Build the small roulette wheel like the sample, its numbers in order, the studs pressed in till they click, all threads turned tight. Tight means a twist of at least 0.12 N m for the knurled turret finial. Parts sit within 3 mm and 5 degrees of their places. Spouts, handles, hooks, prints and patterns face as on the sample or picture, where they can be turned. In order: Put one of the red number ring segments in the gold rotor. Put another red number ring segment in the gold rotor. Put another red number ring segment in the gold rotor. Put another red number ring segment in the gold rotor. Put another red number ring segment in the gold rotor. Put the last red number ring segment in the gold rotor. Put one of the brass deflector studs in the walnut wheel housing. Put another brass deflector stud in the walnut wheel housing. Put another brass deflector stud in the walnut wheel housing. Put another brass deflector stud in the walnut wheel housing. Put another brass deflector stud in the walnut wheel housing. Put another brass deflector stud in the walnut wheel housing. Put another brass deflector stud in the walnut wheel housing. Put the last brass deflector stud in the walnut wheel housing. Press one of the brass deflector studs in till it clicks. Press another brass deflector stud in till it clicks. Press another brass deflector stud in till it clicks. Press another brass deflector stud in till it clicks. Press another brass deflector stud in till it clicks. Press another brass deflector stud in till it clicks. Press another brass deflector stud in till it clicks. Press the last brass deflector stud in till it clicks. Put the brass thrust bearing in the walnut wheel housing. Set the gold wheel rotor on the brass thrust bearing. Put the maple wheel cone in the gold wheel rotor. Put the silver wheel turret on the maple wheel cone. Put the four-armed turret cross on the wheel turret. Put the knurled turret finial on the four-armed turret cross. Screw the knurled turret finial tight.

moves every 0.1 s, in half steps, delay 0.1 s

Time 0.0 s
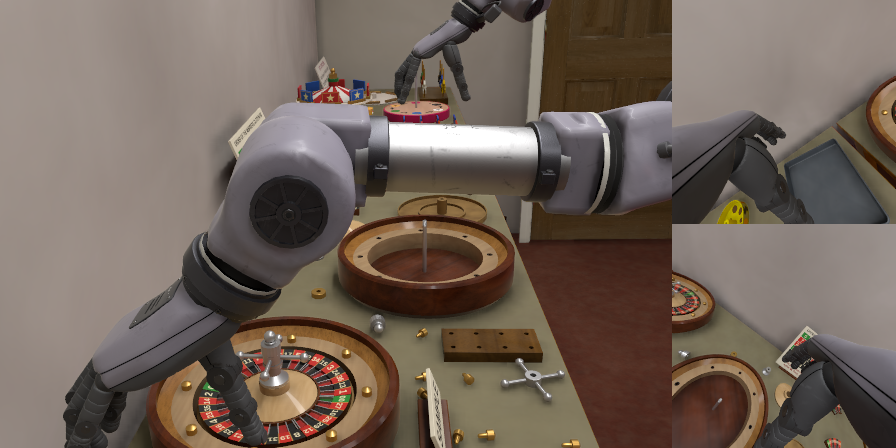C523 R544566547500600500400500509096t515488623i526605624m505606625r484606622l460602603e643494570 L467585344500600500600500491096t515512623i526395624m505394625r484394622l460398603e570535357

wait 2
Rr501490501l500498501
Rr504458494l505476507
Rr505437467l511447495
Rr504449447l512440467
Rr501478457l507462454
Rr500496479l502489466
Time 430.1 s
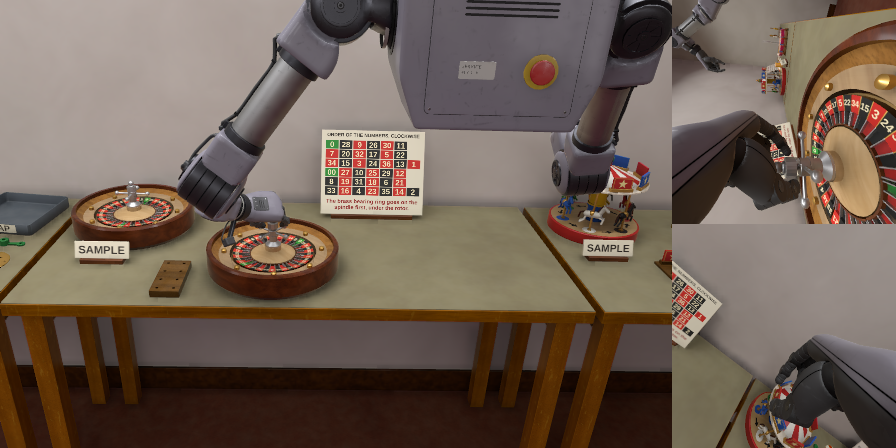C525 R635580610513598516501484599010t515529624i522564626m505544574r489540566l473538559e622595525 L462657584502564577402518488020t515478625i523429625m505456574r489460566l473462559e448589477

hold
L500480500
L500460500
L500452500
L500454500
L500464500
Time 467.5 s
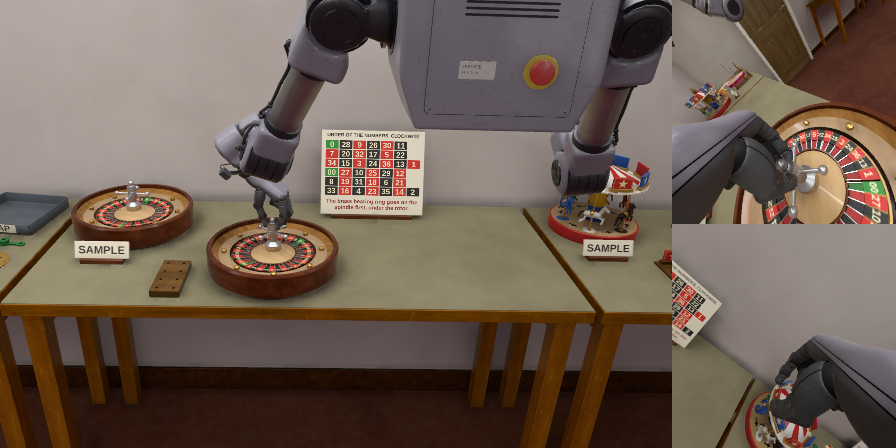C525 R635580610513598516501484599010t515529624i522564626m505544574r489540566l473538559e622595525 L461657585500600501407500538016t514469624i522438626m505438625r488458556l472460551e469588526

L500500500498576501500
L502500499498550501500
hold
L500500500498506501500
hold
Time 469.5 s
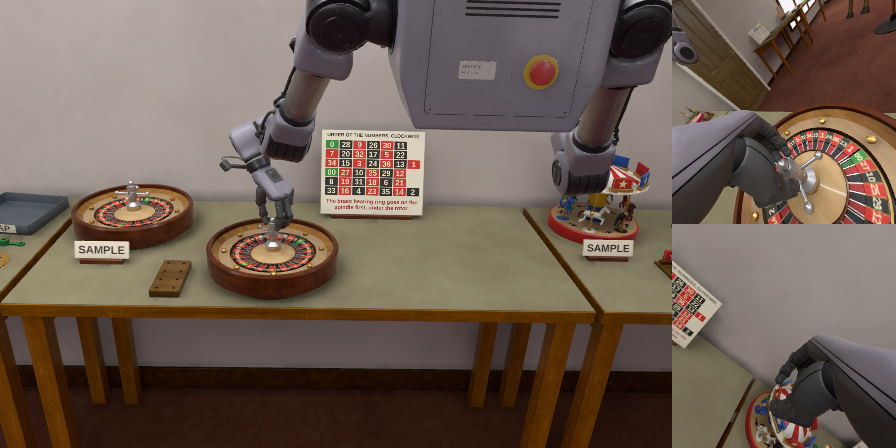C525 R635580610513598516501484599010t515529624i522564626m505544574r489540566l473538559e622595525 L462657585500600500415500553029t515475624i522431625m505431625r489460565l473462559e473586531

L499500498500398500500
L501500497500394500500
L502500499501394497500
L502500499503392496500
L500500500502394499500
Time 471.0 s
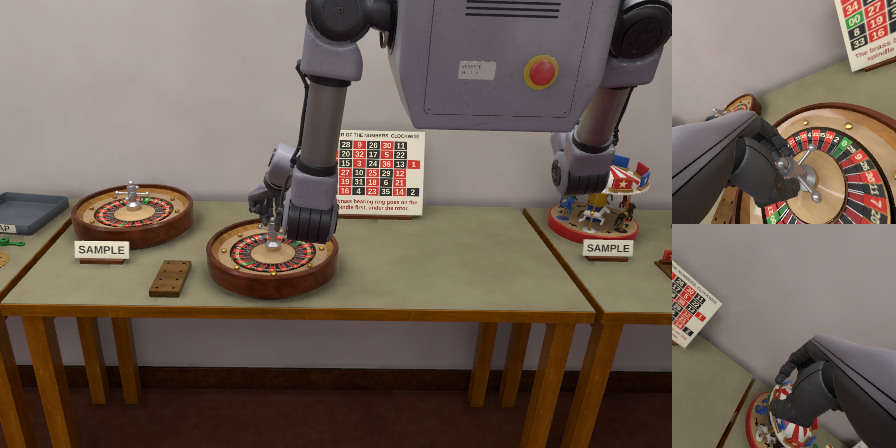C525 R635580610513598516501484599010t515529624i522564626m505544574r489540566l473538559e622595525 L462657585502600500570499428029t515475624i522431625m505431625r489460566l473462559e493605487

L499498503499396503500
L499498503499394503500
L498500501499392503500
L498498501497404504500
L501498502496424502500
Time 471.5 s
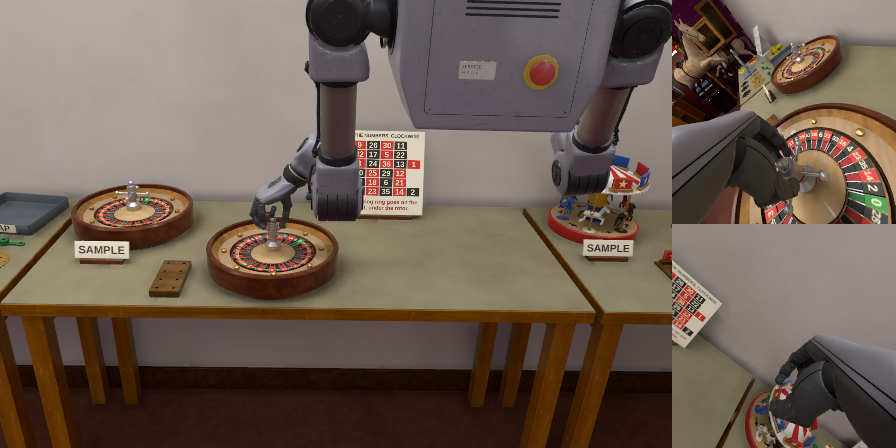C525 R635580610513598516501484599010t515529624i522564626m505544574r489540566l473538559e622595525 L462657585500600501599500514029t515475624i522431625m505431625r489460566l473462559e501602508

L502498499498452501500
L500500500498478501500
hold
L500500500
hold
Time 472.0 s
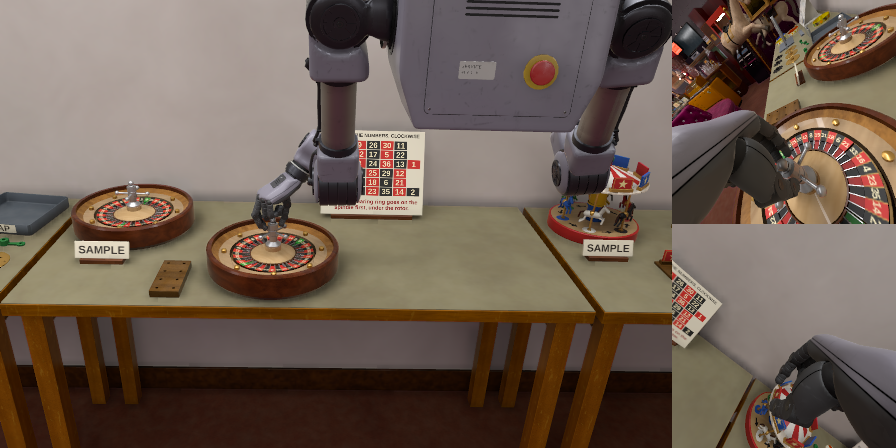C525 R635580610513598516501484599010t515529624i522564626m505544574r489540566l473538559e622595525 L462657585500600500594500535029t515475624i522431625m505431625r489460566l473462559e501600514

Lt500497500i500504500m500504500
Lt500496500i500505500m500505500
Lt500496500i499505500m500505500
Lt500496500i499505500m500505500
Lt500496500i500501500m500505500
Lt500501500m500506500
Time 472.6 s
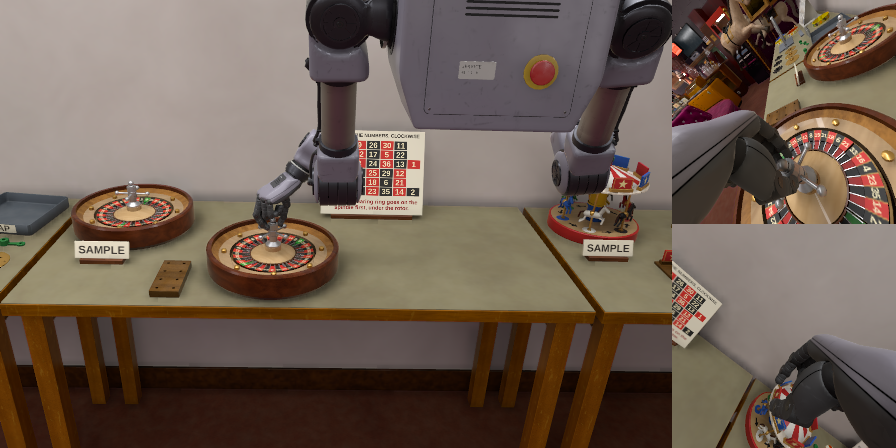C525 R635580610513598516501484599010t515529624i522564626m505544574r489540566l473538559e622595525 L462657585500600500594500534020t515471625i522435626m505438626r489460566l473462559e501600514

Lt501491498i499507498m500504498r500500499
Lt502481493i499512496m500508495r500500497l500500498
Lt502478493i499512496m500509495
Lt502481493m500508496r500500497l500500497
L500500500500512500500t502482494r500500497
L500500500500532500500t502481494l500500498
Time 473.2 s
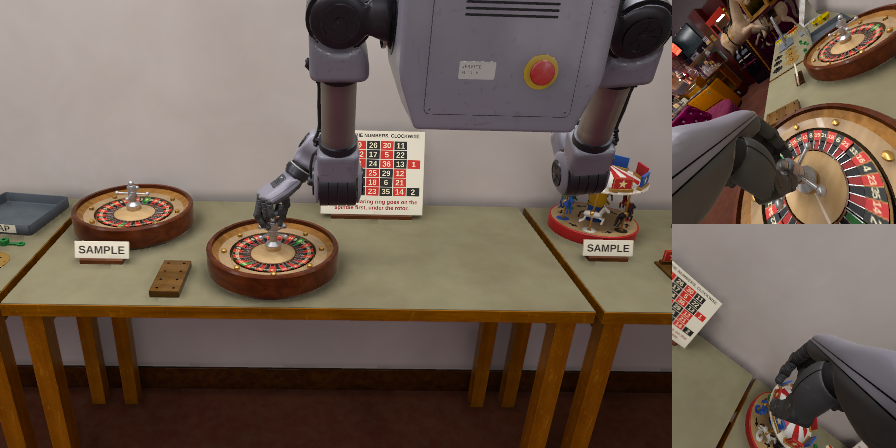C525 R635580610513598516501484599010t515529624i522564626m505544574r489540566l473538559e622595525 L462657585500600500595500531017t515470624i522437625m505439625r489460562l473462556e501600513

L500500500500558500500r500500497l500500498
L502500499501584497500
L502500499502598499500t502480493i499512496m500509496r500499497l500499498
L502500499500604500500t503477492i499514496m500510496l500499498
L502500499500606500500t503475491i499515495m500512495r500499498l500499498
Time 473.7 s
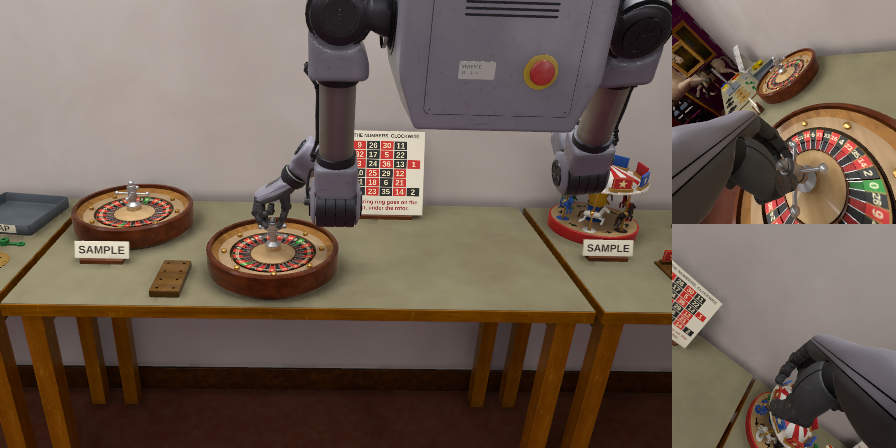C525 R635580610513598515501484599010t515529624i522564626m505544574r489540566l473538559e622595525 L462657585500600499591500458017t515469624i522437625m505439625r488459557l473462553e499605494

L502500499502606499500t503474490r500499499l500499498
L501500497502606499500m500512494r500499499
L501500497502604499500r500498499l500499499
L499500498499606498500
L499500498499606498500
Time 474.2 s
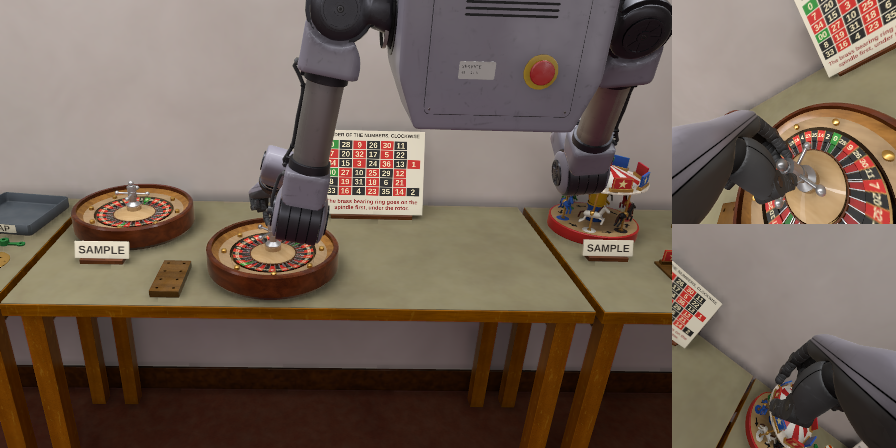C525 R635580610513598515501484599010t515529624i522564626m505544574r489540566l473538559e622595525 L462657585499600500517500401016t515469624i522436626m505438625r488457556l472460551e480603481

L499500498499608498500
L499500498499606498500
L499500498498604496500
L499500498498606496500
L499500498499606498500
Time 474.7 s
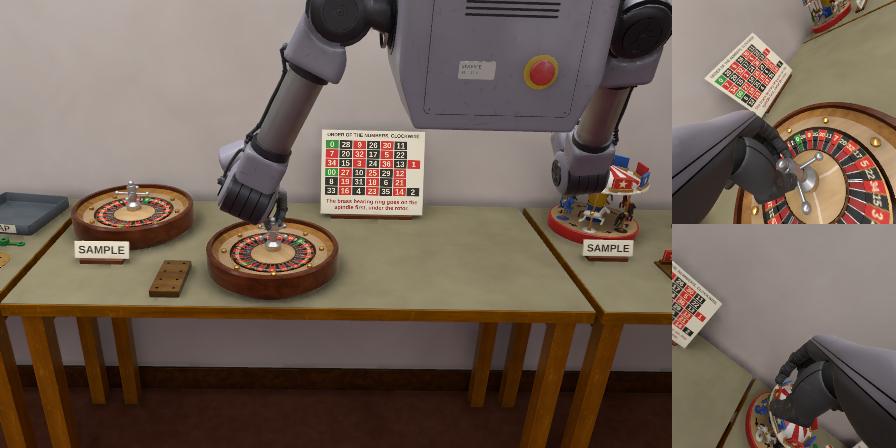C525 R635580610513598516501484599010t515529624i522564626m505544574r489540566l473538559e622595525 L462657585499600501428500430016t515469624i522437626m505439625r488457556l472460551e460596492

L499500498497608499500
L499500498497606499500
L499500498497606499500
L499500498497604499500
L499500498496606500500
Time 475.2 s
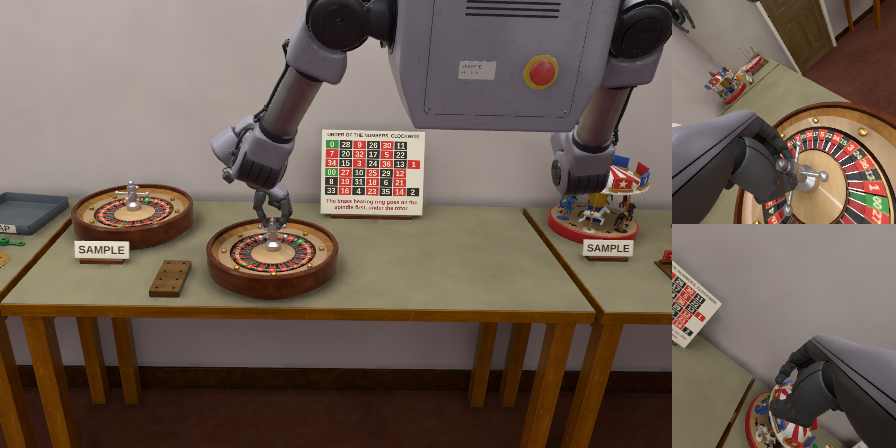C525 R635580610513598516501484599010t515529624i522564626m505544574r489540566l473538559e622595525 L462657585500600502402500520016t515469624i522437626m505439625r488457556l472460551e466590521

L499500498496596502500
L499498498496576502500
L499498498498548501500
L499498498498520501500
hold
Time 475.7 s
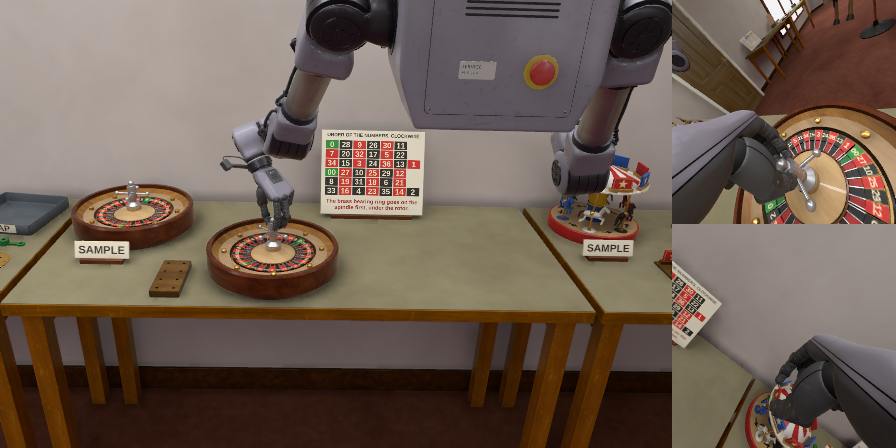C525 R635580610513598516501484599010t515529624i522564626m505544574r489540566l473538559e622595525 L462657585501600501429500570016t515469624i522437625m505439625r488457556l472460551e476584536

hold
L499500498498500501500t503480493i499512496m500509496
Lt501493498i500504499m500503499
Lt500501500i500499500m500499500
hold
Li500499500m500499500
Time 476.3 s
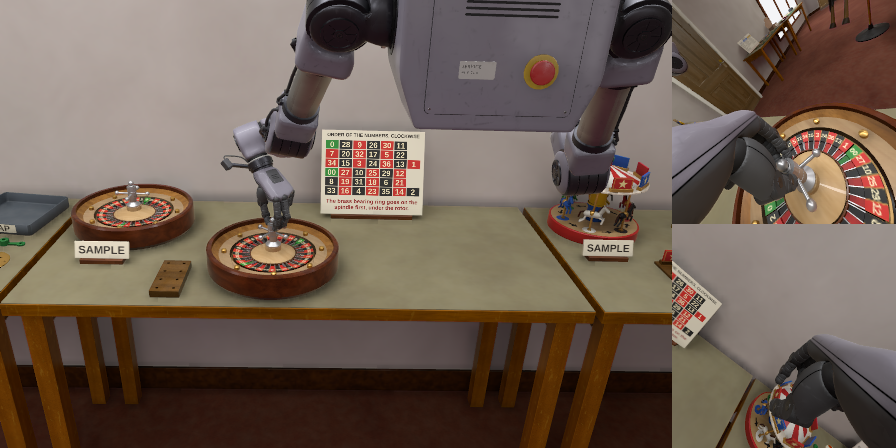C525 R635580610513598516501484599010t515529624i522564626m505544574r489540566l473538559e622595525 L462657585500600500429500570021t515472624i522435626m505437625r488457556l472460551e476584537

Lt500500499i500499500m500499500
Lt500502500i500497500m500497500
Lt500505500i500496500m500494500r500501503l500501502
Lm500494500r500503506l500501504
Lt500502500m500497500r500503507l500501504
L501500502500496500500r500502506l500501505
L500500500500478500500r500500504l500501504
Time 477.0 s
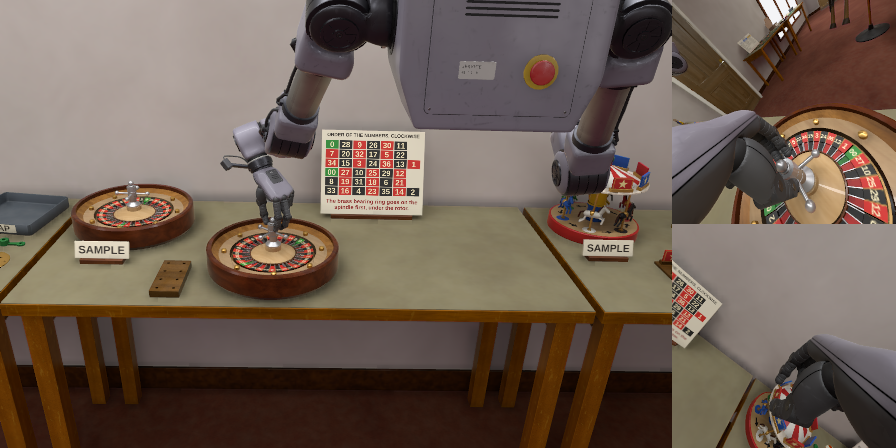C525 R635580610513598516501484599010t515529624i522564626m505544574r489540566l473538559e622595525 L461657585500600500429500570030t515476624i522431626m505431625r489460562l473461555e476584537

L500500500500456500500r500500503l500501504
L499500498500426500500
L500500500502406499500
L499500498502396499500
L501500497502392499500
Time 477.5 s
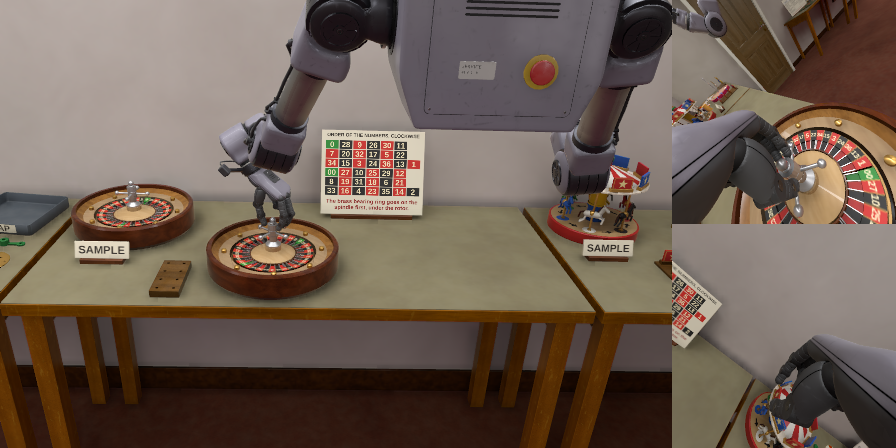C525 R635580610513598515501484599010t515529624i522564626m505544574r489540566l473538559e623595525 L461657585499600500402499518030t515476624i522431626m505431625r489460566l473462560e465591518

L502500499501392497500
L502500499501392497500
L502500499502392499500
L502500499503392501500
L503500501504392500500
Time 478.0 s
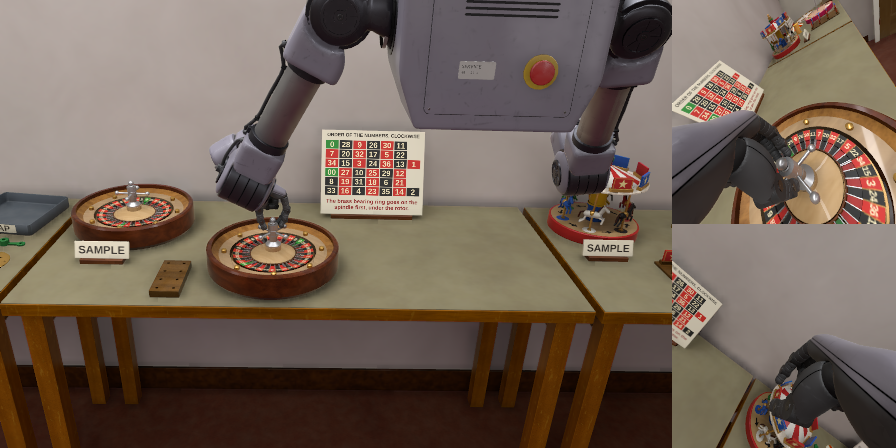C525 R635580610513598515501484599010t515529624i522564626m505544574r489540566l473538559e623595525 L461657585499600498430498428030t515476624i522431626m505431625r489460566l473462560e461596490

L504498503504394500500
L504498503503394501500
L503500501501392502500
L501500502501392502500
L501500502501394502500
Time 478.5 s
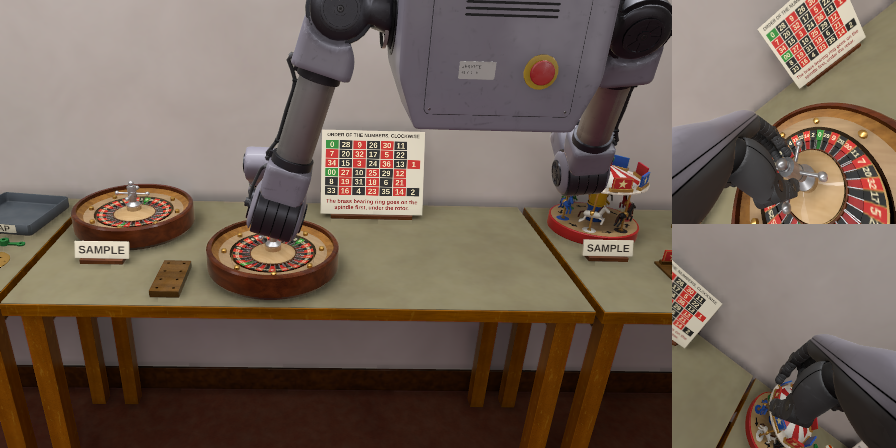C525 R635580610513598516501484599010t515529624i522564626m505544574r489540566l473538559e622595525 L462657585501600499520499402030t515476624i522431626m505431625r489460566l473462560e482604482

L502500504499390503500
L502500504499390503500
L500498504499392503500
L499498503499394503500
L499500503499392503500
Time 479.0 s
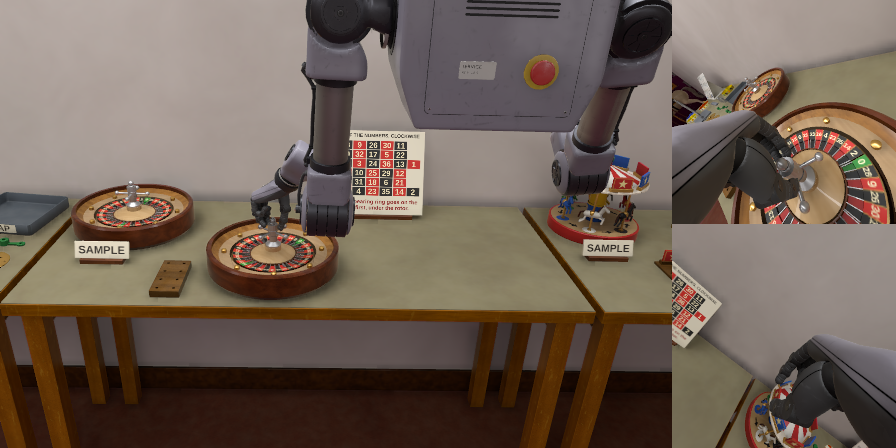C525 R635580610513598516501484599010t515529624i522564626m505544574r489540566l473538559e622595525 L462657585502600500593499462030t515476624i522431626m505431625r489460566l473462560e499605497

L501500502499390503500
L499498503496394502500
L500498500496396502500
L500496500498416501500
L500496500497438499500
